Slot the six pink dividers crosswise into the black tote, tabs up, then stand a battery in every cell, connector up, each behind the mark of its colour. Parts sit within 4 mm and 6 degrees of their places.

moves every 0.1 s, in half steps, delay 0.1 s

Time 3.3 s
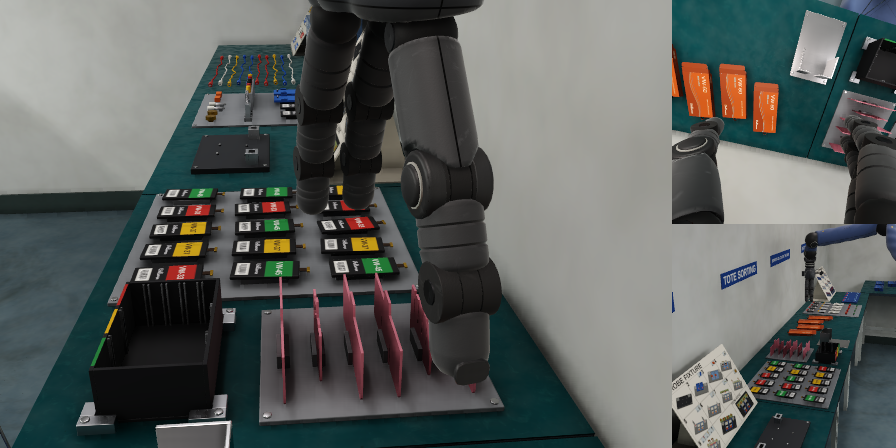C523 R500537324499600500474499597152t500408677i515590678m485590678e393430304

R497496501
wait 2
R496496501
R494496498
R494496498
R494496498501502498500
R493496496
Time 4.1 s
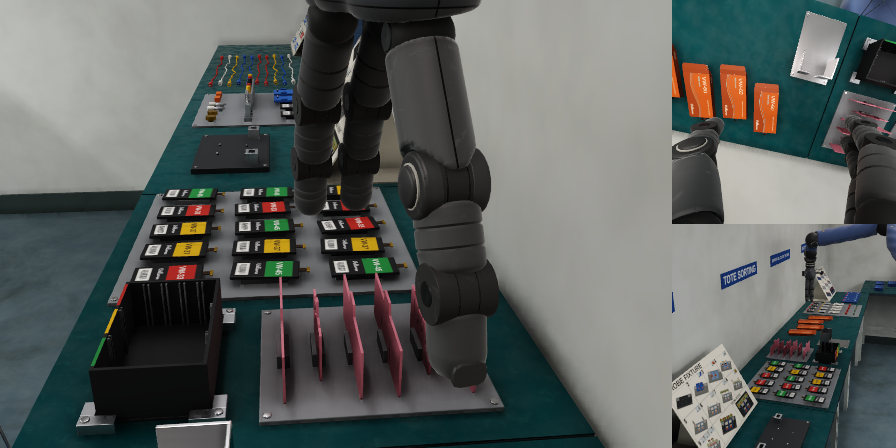C523 R500537323499600500474499597152t500408677i515590678m485590678e392430303

R492496493
R492496493503502499500
R491496495e496506492
R492496493503502499500e496504494
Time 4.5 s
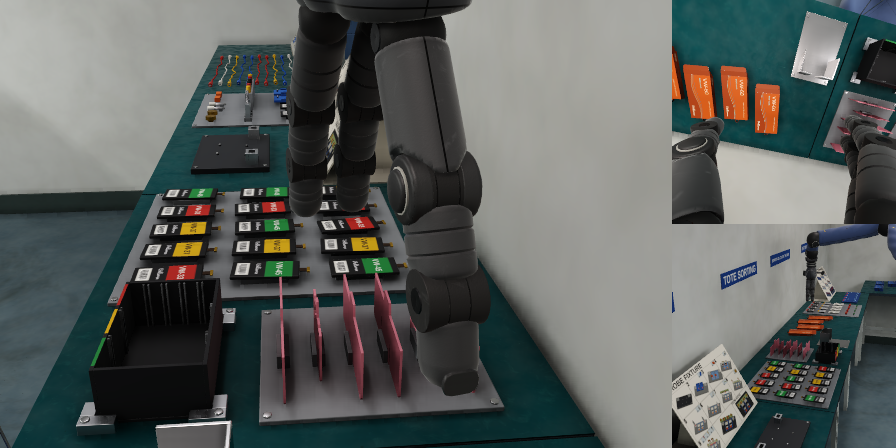C523 R499537322500600501475499597152t500408677i515590678m485590678e391431301

R492494493501502498500e494504494
R489496490501502498500e491510489
R489498490503502499500e492510487
R489498490503504497500e490510486
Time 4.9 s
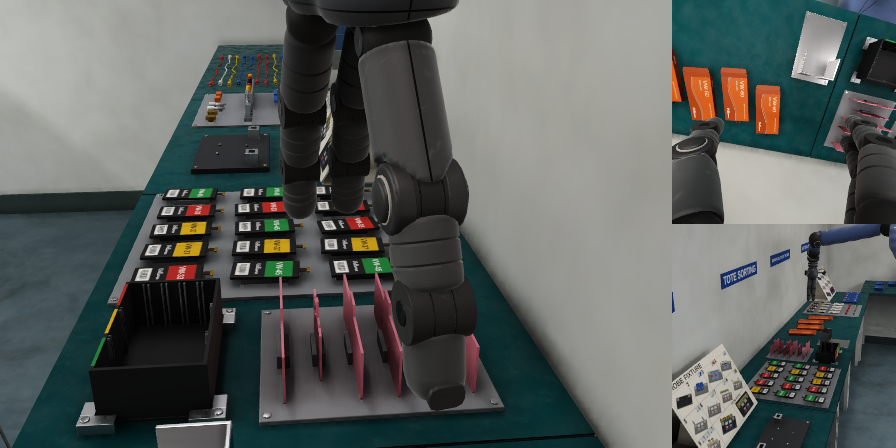C523 R497537320501600503477498597152t500408677i515590678m485590678e387432299

R489496488503504497500
R487498487
R487498489503502499500
R487500489505504498500e488512485
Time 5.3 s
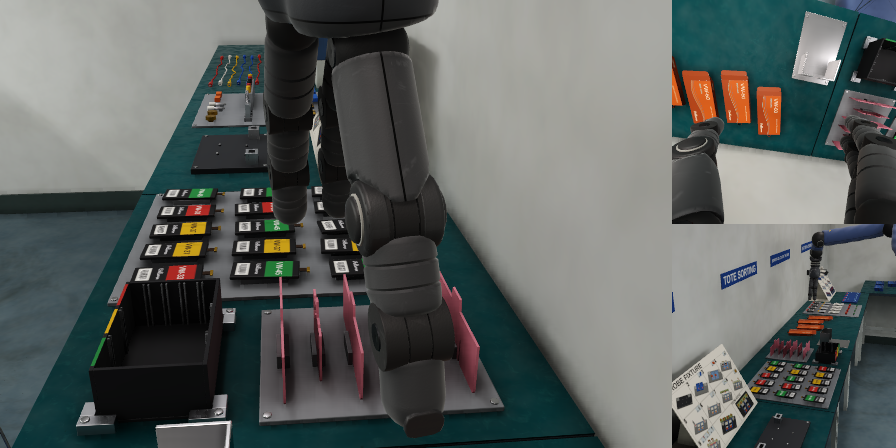C523 R496537317503600505479496598152t500408677i515590678m485590678e384433296

R486500487
R485498489503502497500
R484500490503504497500
R485502489505504498500e485516482
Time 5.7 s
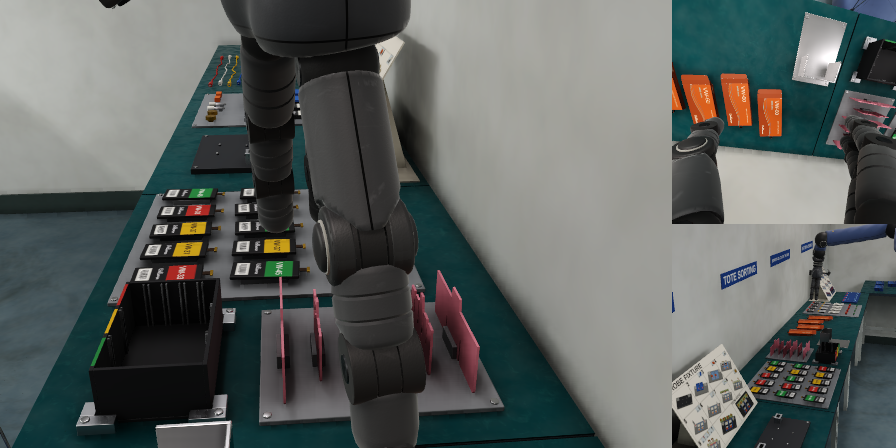C523 R493538315505600508481493598152t500408677i515590678m485590678e380435293

R485502489505504498500e484514484
R485504489505504498500e484516484
R484504490505502498500
R484506490505502498500
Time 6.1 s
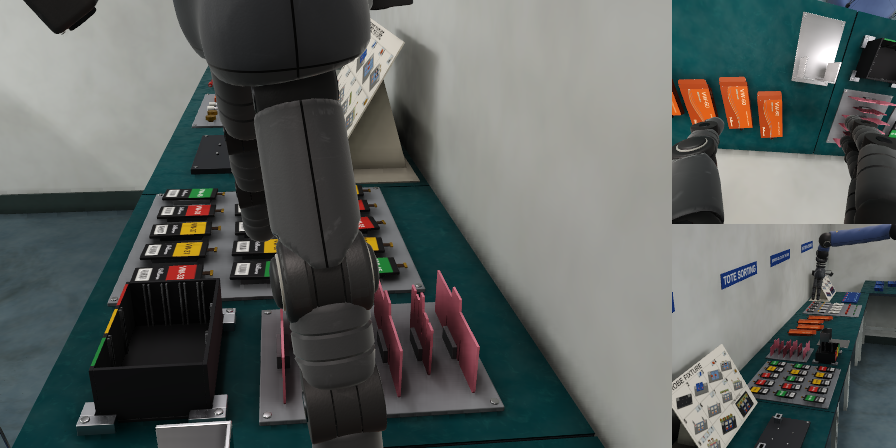C523 R490539312507599512484490598152t500408677i515590678m485590678e374439288

R484506492507504498500
R485508493507504498500e482524479
R485508495508502496500e483522482
R484510497506502496500
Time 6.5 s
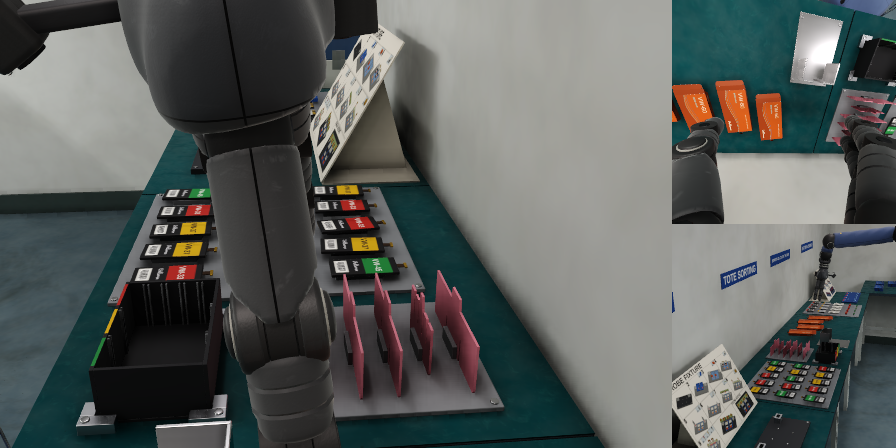C523 R488542310509598516486485598152t500408677i515590678m485590678e369443284

R484510497507504498500
R487510500507504498500
R487512502508502496500
R486514504508502496500
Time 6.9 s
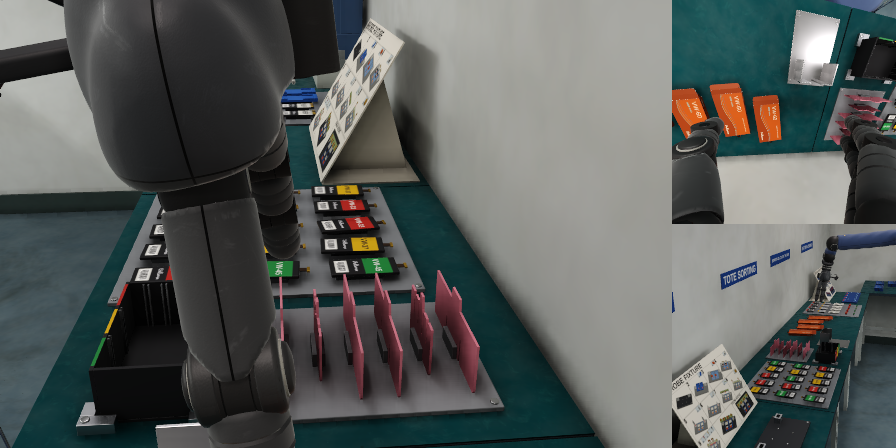C523 R485544310512597521487480597152t500408677i515590678m485590678e364449279

R488514504510502497500e487528483
R489514507509502499500e489528483
R490514509510502497500
R491516514510500497500
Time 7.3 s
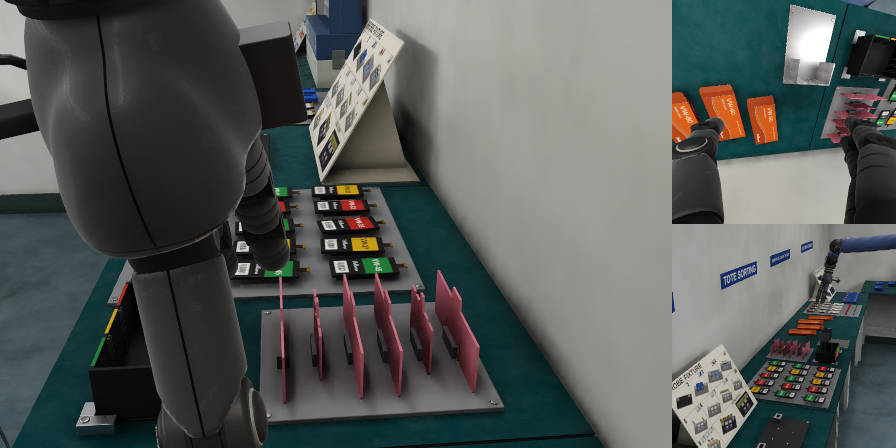C523 R484548310514595527488475596152t500408677i515590678m485590678e361453276

R491516514510500497500
R492516516508500496500e491538484
R493516521510500497500e493544483
R494516523510500497500e495546484
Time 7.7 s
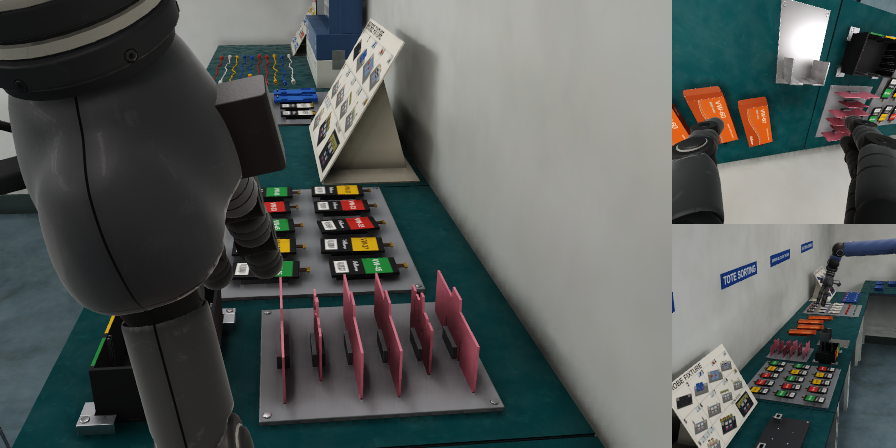C523 R483552313516593533488469594152t500408677i515590678m485590678e358460273

R496516524510500497500e497546484
R497516528510500497500e498544487
R498514531511498498500e500544487
R499514534511498498500e502544488
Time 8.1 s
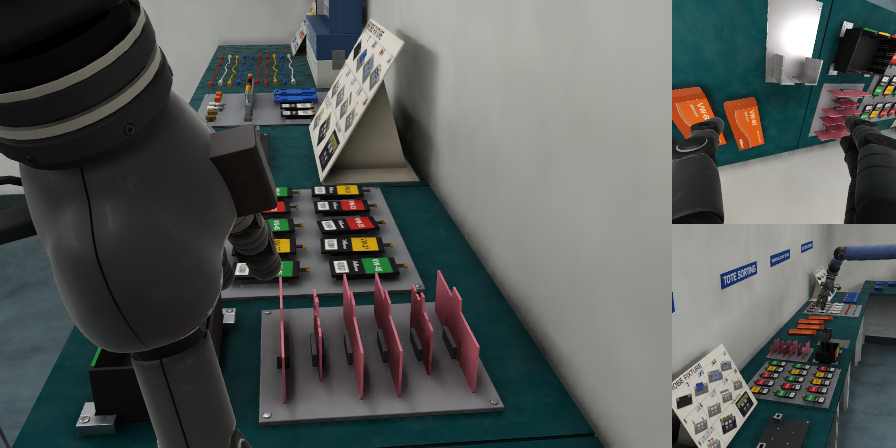C523 R482556318518590539487463592152t500408677i515590678m485590678e356469270

R500514536510498497500e504544489
R502512539510498497500e505542491
R503510541510496495500e505544491
R504508544510496495500e507544492
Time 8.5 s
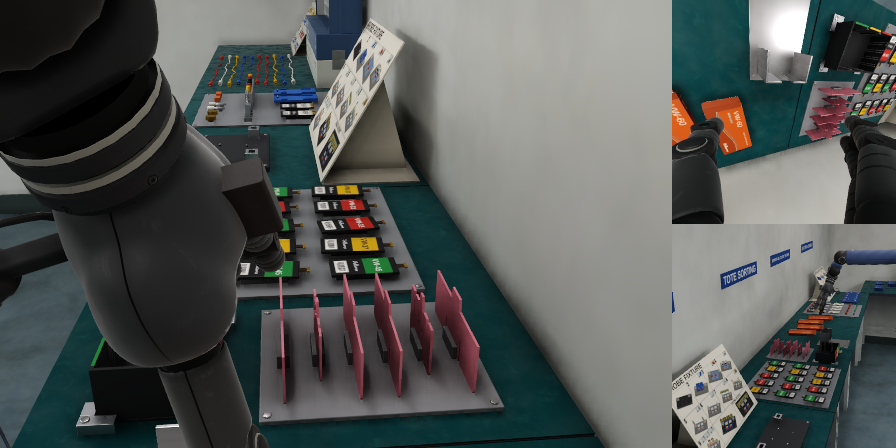C523 R483559326519587546485456589152t500408677i515590678m485590678e356478267

R503508546511496498500e511544493
R504508550511496498500e514542496
R505506553510496497500e514540496
R505502553510496497500e517536499
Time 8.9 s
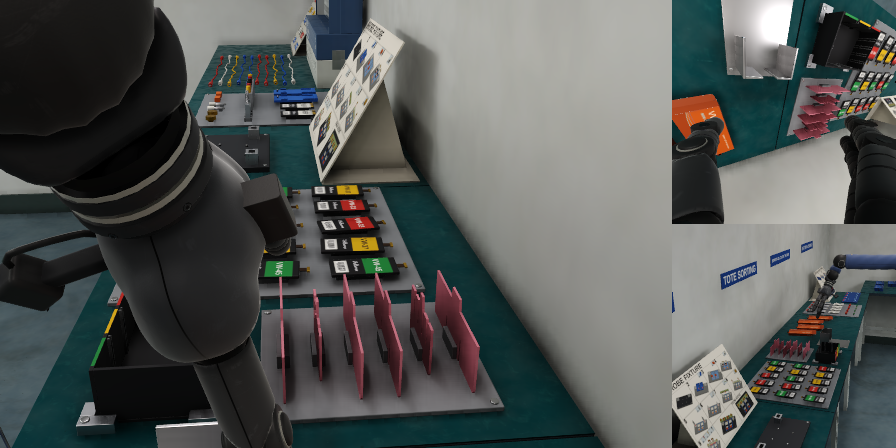C523 R485562337520582554481449584152t500408677i515590678m485590678e359489266

R505500554510494495500e513534498
R506500557510494495500e517538499
R505498559510494497500e521534501
R505500561509494499500e525530502
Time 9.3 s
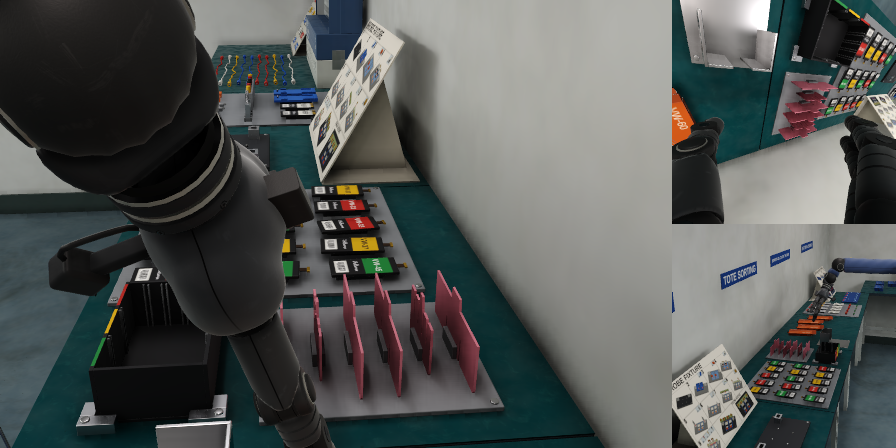C523 R487562349520577560476444579152t500408677i515590678m485590678e363496266

R503498558507494498500e526530505
R503498558507494498500e526528505
R502498558506494500500e529524508
R499500559506494502500e532526507
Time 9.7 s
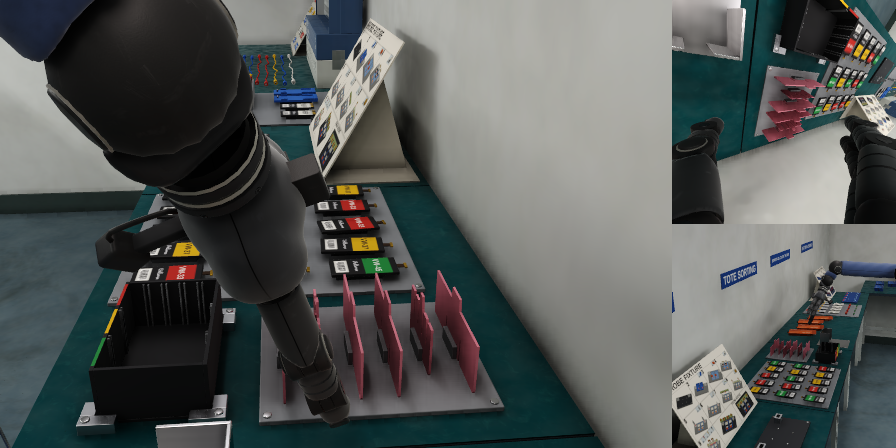C523 R488563361518574565472441575152t500408677i515590678m485590678e369502267

R499500559506496502500e532524507
R500502557505496504500e531522508
R498500554502496505500
R495506553502498507500
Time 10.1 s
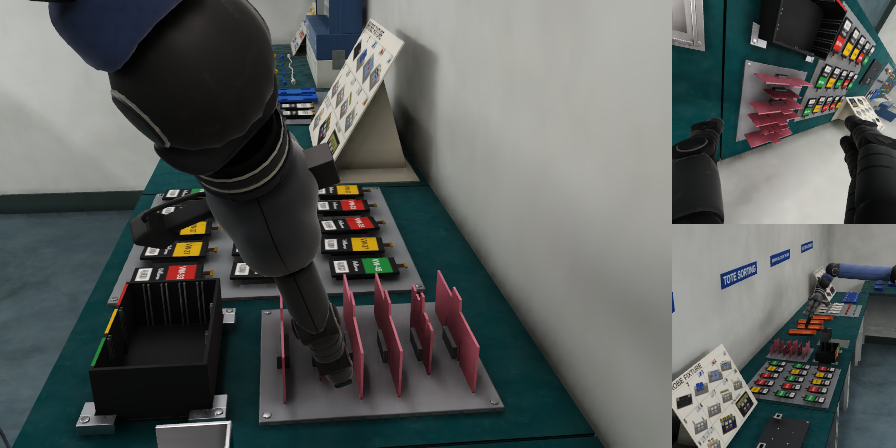C523 R488563371515572568471438573152t500408677i515590678m485590678e374506268

R495504551500498506500
R493504551500496506500
R493502551498496506500
R493500551498496506500
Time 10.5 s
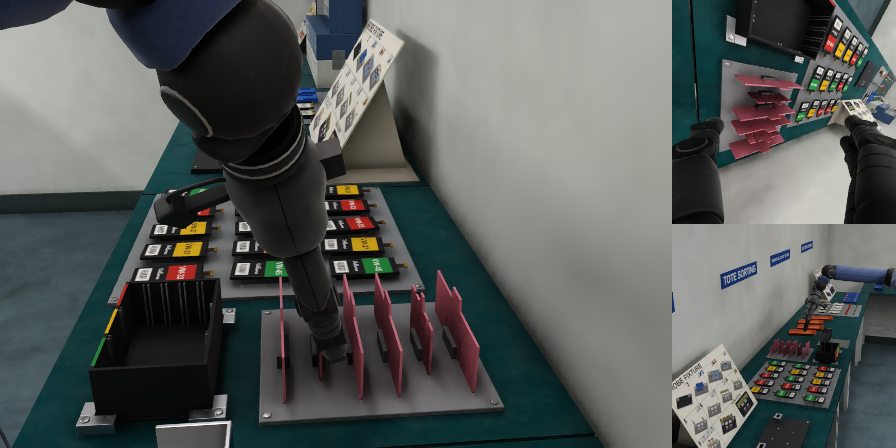C523 R488565382510572568473436572152t500408677i515590678m485590678e382510271

R492498548496498507500
R493498546496498507500
R493498546496496507500e538488517
R491498544494496504500
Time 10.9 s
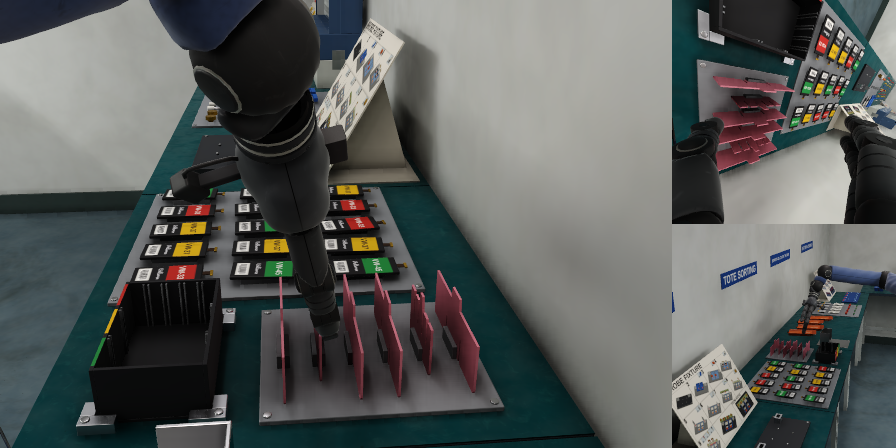C523 R487566393504575566475436573152t500408677i515590678m485590678e392514276

R490494547494496506500e537456517
R491494552492496506500e541454522
R491492550492496506500e542458525
R488490553489496507500e550462528
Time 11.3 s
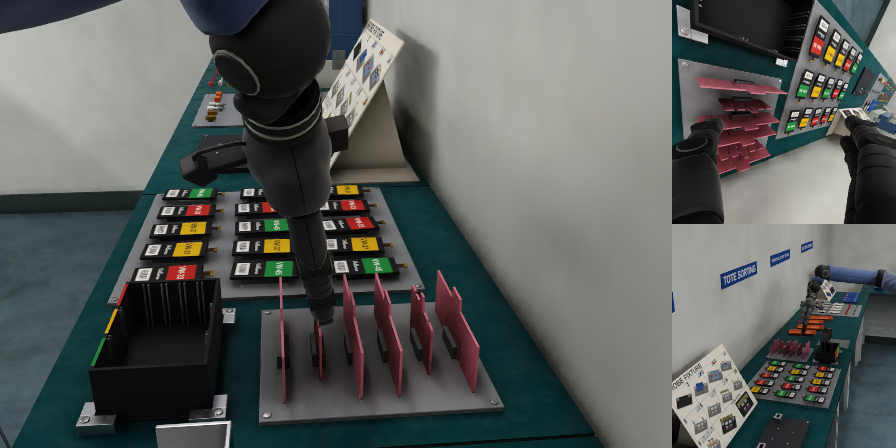C523 R486566399501576565475438574152t500408677i515590678m485590678e396511278

R489490551487498506500e549466529
R490492541488498504500e541472529
R492490529490498503500e530472519
R492490525491498501500e526478517
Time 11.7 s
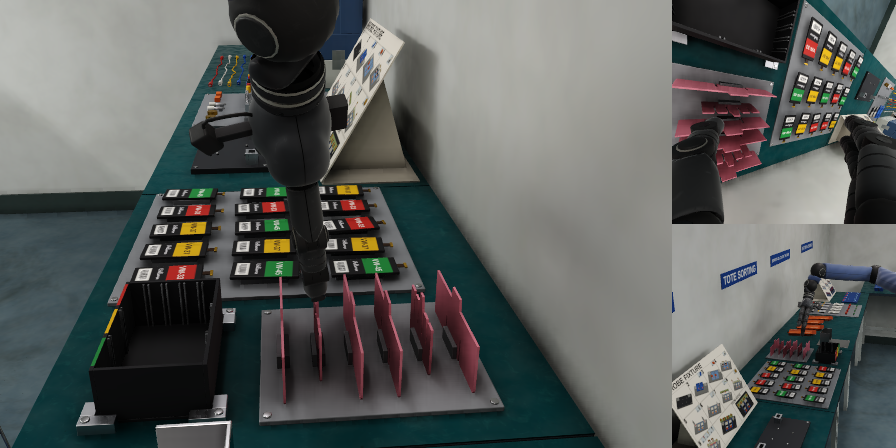C523 R484565408497581559476442578152t500408677i515590678m485590678e406504283

R492488523491498501500e525476519
R492488523489500501500e525476519
R493488521489500501500e523474518
R492490518489500501500e521474518
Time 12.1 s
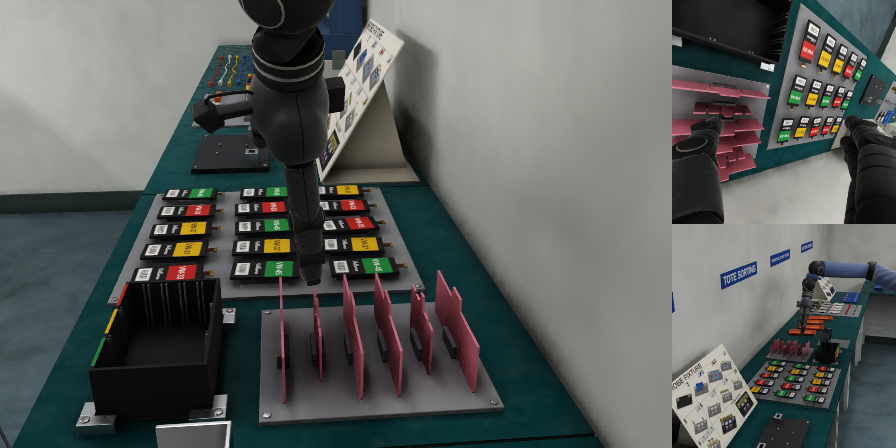C523 R483563412496585552476448582152t500408677i515590678m485590678e413497288

R493488515489500501500e521472520
R494486513489500501500e518470517
R494486511489500501500e517468518
R495486509490500499500e513466517
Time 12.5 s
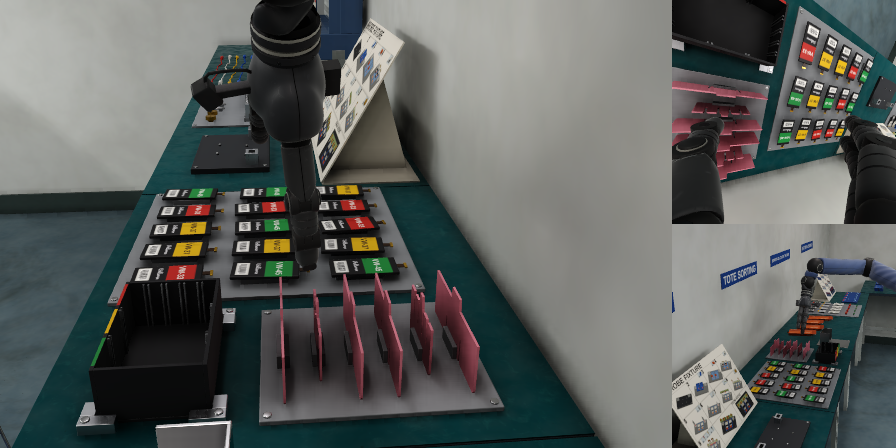C523 R482561415495589546476454586152t500408677i515590678m485590678e417490292

R496486507490502499500e511466517
R494486504490502499500e511472517
R495488502487502500500e513472517
R495488502487502500500e511468517
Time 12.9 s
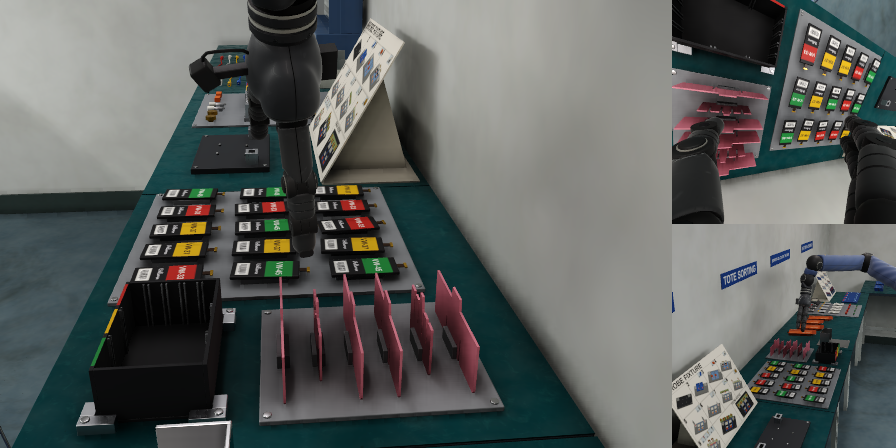C523 R482559416496592539477461589152t500408677i515590678m485590678e419483296

R496488501490502499500e507468515
R492488497490502499500e506470515
R491490495487504500500e507472515
R492492493487504500500e506470515
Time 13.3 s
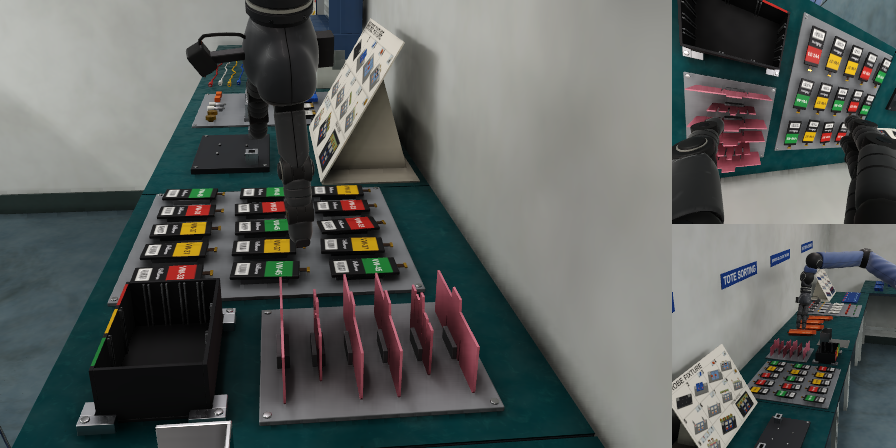C523 R481557415497594533478467592152t500408677i515590678m485590678e420477298

R494490494490502499500e502470513
R492492491490502499500e501472511
R492492491487504500500e502474511
R493492489487504500500e504472514
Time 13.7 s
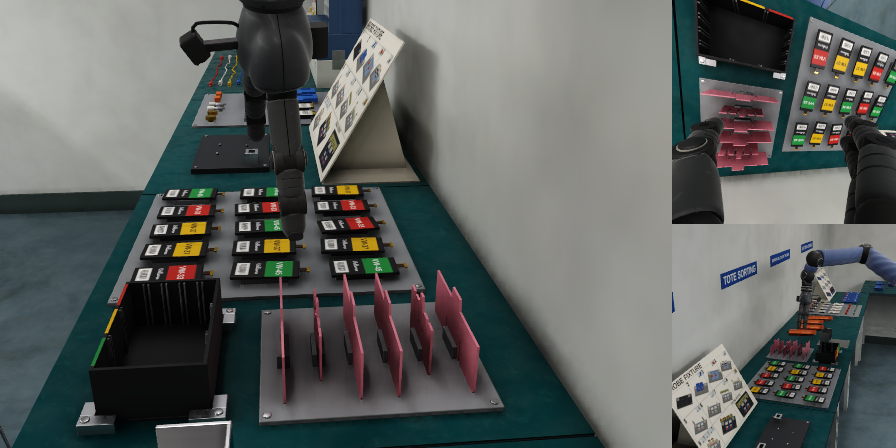C523 R480556413498597525481475595152t500408677i515590678m485590678e421469302

R491494489489504501500e501476511
R492492487490504499500e497476508
R492494487490504499500e497478508
R492494487490504499500e499478510
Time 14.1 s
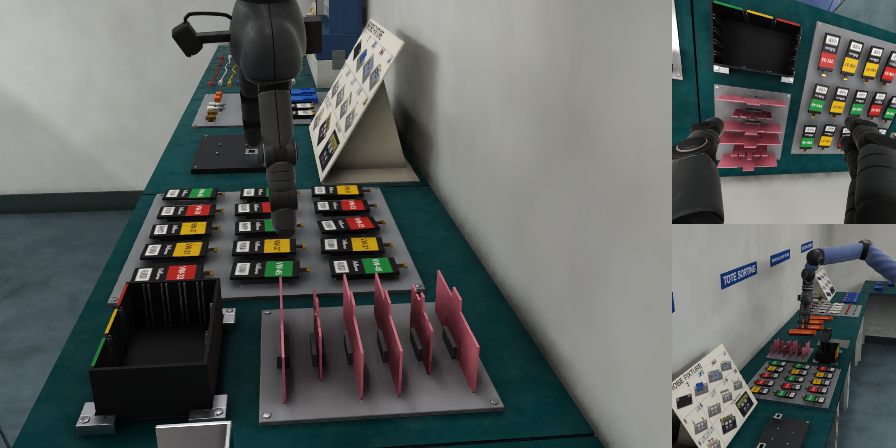C523 R479556410499598518483482597152t500408677i515590678m485590678e421465303

R492494487489504501500e499480508
R492494487491504501500e499482508
R492494487492504499500e497482508
R492494487492504499500e496484505
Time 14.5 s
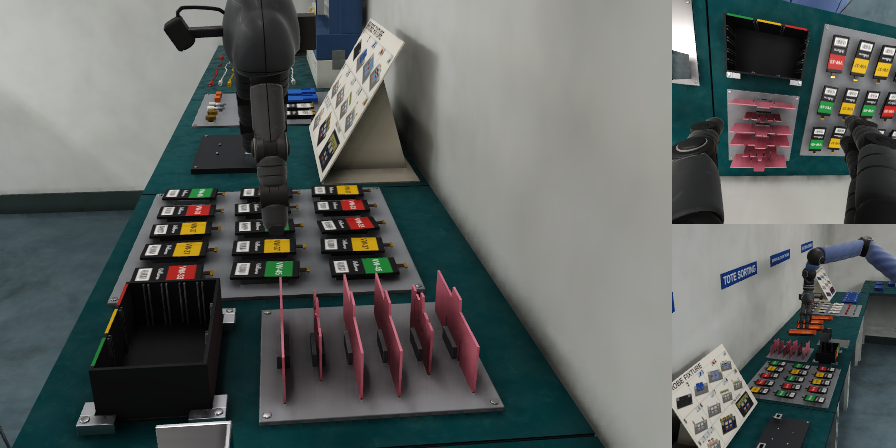C523 R478555406499599511487489599152t500408677i515590678m485590678e420459306

R494494487492504499500e498486506
R494494487492504499500e498486506
R493494489494504500500e497488503
R492494491494504500500e497488503
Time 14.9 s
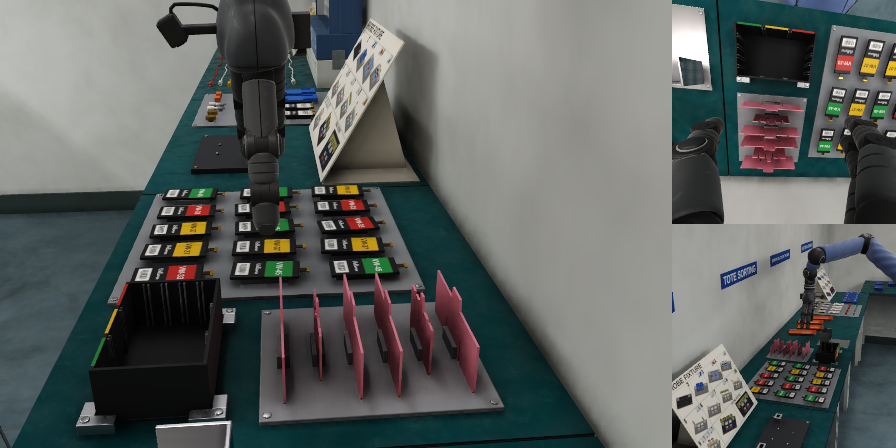C523 R477554403500600506489494599152t500408677i515590678m485590678e420456307

R494496492e499492504
R496494492496502501500
R496496492496502501500
R496496494496502499500
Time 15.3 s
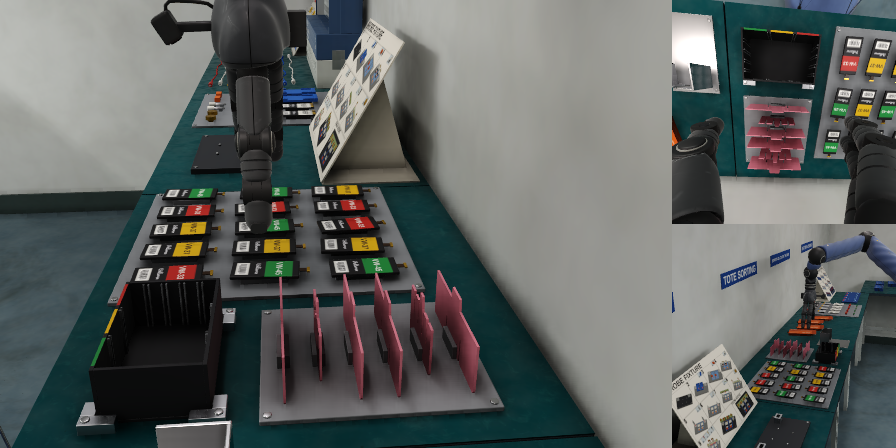C523 R476554401499600502492498600152t500408677i515590678m485590678e419453308

R495496496
R494496498498500499500
R496496499e499494504
Re499494504
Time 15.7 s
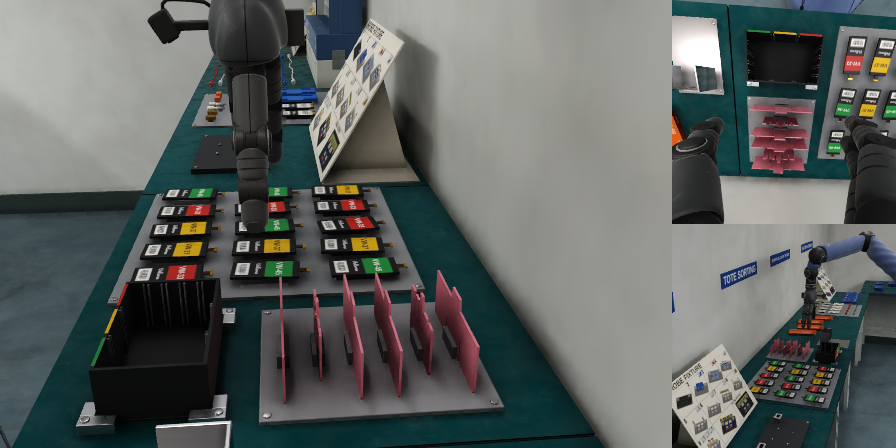C523 R476554400500600501492499600152t500408677i515590678m485590678e419453308

R497496501498502499500
hold
R497496501500500500500
hold
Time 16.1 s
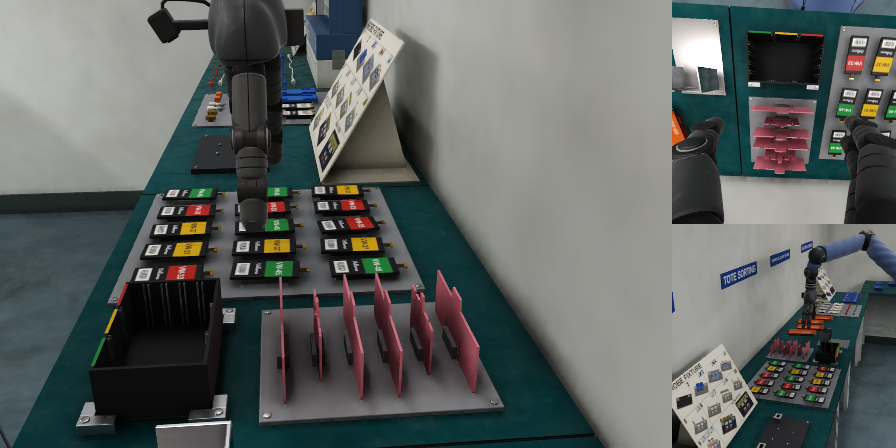C523 R476554399500600500493500600152t500408677i515590678m485590678e419451309

hold
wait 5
R495496502
R495494502
hold
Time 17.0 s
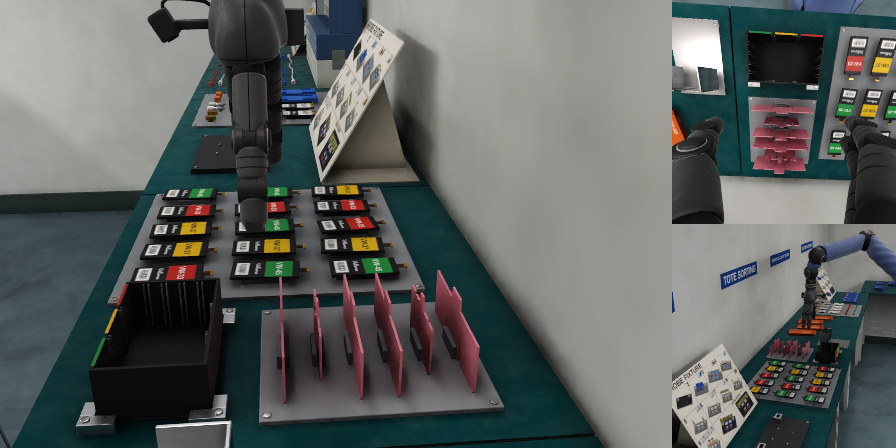C523 R476553399500600500493500600152t500408677i515590678m485590678e419451309

hold
R497498501500498500500t500501500i500499500m500499500
R501504503500488500500t500509500i500491500m500491500
R504512501500476500500t500512500i500488500m500488500
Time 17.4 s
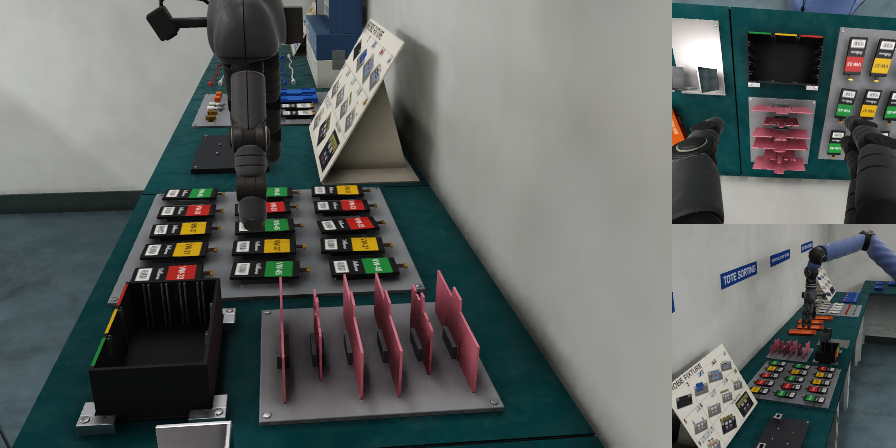C523 R475553399500600500492500600152t500408677i515590678m485590678e419451308

R506516502501470503500t500511499i500489499m500489499
R508516503501470503500t500508499i500490499m500490499
R508516503502470501500t500507500i500489500m500489500
R506514502502470501500t500506500i500488500m500488500e504506501
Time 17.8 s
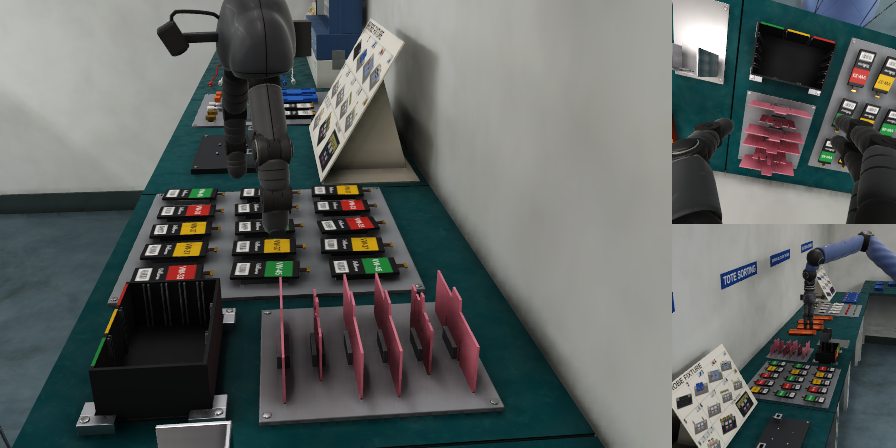C523 R477557400498600501473499596130t500422676i515575678m485575678e421453309

R506514500502470501500t500506500i500488500m500488500
R506514502502470501500t500507500i500488500m500488500
R506514502502470501500t500508500i500488500m500488500
R508516503500470500500t500508500i500488500m500488500
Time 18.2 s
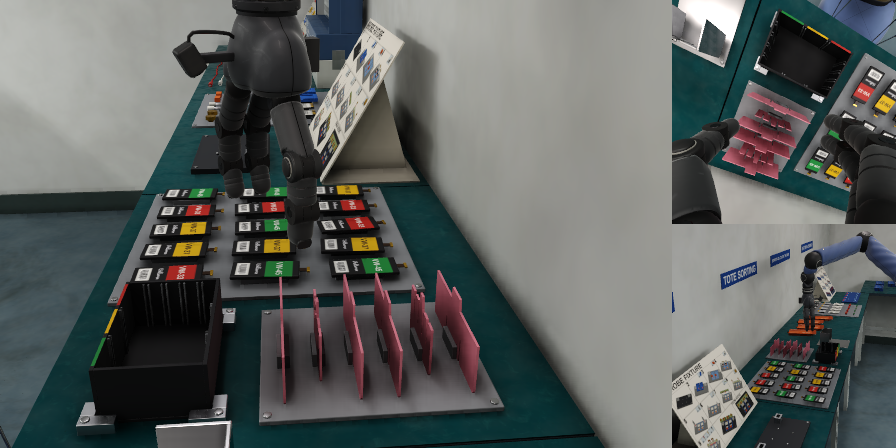C523 R479561400497600502450497586105t500431677i515559678m485559678e422454310

R508516503500470500500t500509500i500488500m500488500
R506514502502470501500t500509500i500488500m500488500e508504507
R506514500502470501500t500510500i500488500m500488500
R506514500502470501500t500510500i500488500m500488500
